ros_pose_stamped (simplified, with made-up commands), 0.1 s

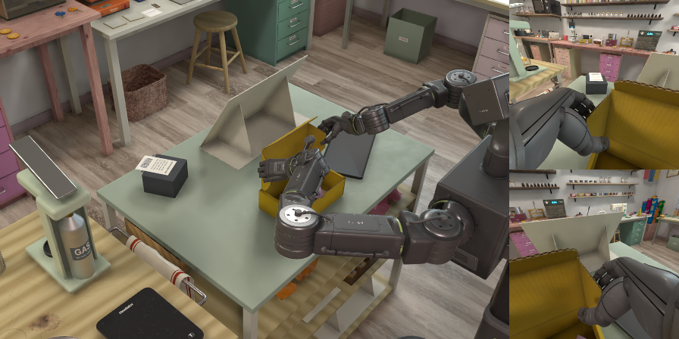R 603 -91 988, 45 51 -73, 75 -66 0, 41, tips 13 12 104, 18 69 103, 3 61 105, -11 64 102, -24 62 92. L 603 132 989, 45 -52 -73, -76 -65 0, 40, tips 12 -14 104, 17 -70 104, 3 -63 105, -10 -65 102, -24 -64 92. Base. Camera -224 1139 2027, 52 -58 -62, -74 -68 1
right_pose: {position: {x: 0.6028, y: -0.0913, z: 0.9880}, orientation: {x: -0.847, y: -0.384, z: -0.335, w: 0.149}}
right_gripper: {position: 0.0407}
right_thumb: {thumb_x: 0.0129, thumb_y: 0.0120, thumb_z: 0.1038}
right_index: {index_x: 0.0175, index_y: 0.0693, index_z: 0.1027}
right_middle: {middle_x: 0.0031, middle_y: 0.0613, middle_z: 0.1050}
right_ring: {ring_x: -0.0109, ring_y: 0.0643, ring_z: 0.1022}
right_little: {little_x: -0.0238, little_y: 0.0621, little_z: 0.0922}
left_pose: {position: {x: 0.6033, y: 0.1319, z: 0.9891}, orientation: {x: 0.845, y: -0.390, z: 0.334, w: 0.152}}
left_gripper: {position: 0.0397}
left_thumb: {thumb_x: 0.0125, thumb_y: -0.0139, thumb_z: 0.1043}
left_index: {index_x: 0.0175, index_y: -0.0697, index_z: 0.1035}
left_middle: {middle_x: 0.0030, middle_y: -0.0628, middle_z: 0.1050}
left_ring: {ring_x: -0.0104, ring_y: -0.0646, ring_z: 0.1022}
left_little: {little_x: -0.0240, little_y: -0.0644, little_z: 0.0922}
base: {forward: 0.0000, left: 0.0000, turn_left: 0.000}

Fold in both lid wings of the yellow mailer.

right_pose: {position: {x: 0.5988, y: -0.0880, z: 0.9882}, orientation: {x: -0.810, y: -0.465, z: -0.311, w: 0.178}}
right_gripper: {position: 0.0728}
right_thumb: {thumb_x: 0.0129, thumb_y: -0.0050, thumb_z: 0.1038}
right_index: {index_x: 0.0175, index_y: 0.0863, index_z: 0.1027}
right_middle: {middle_x: 0.0031, middle_y: 0.0833, middle_z: 0.1050}
right_ring: {ring_x: -0.0109, ring_y: 0.0823, ring_z: 0.1022}
right_little: {little_x: -0.0248, little_y: 0.0811, little_z: 0.0892}
left_pose: {position: {x: 0.5997, y: 0.1284, z: 0.9893}, orientation: {x: 0.807, y: -0.470, z: 0.310, w: 0.180}}
left_gripper: {position: 0.0738}
left_thumb: {thumb_x: 0.0125, thumb_y: 0.0051, thumb_z: 0.1043}
left_index: {index_x: 0.0175, index_y: -0.0837, index_z: 0.1035}
left_middle: {middle_x: 0.0039, middle_y: -0.0878, middle_z: 0.1040}
left_ring: {ring_x: -0.0104, ring_y: -0.0816, ring_z: 0.1022}
left_little: {little_x: -0.0240, little_y: -0.0824, little_z: 0.0892}
base: {forward: -0.0001, left: 0.0000, turn_left: 0.000}
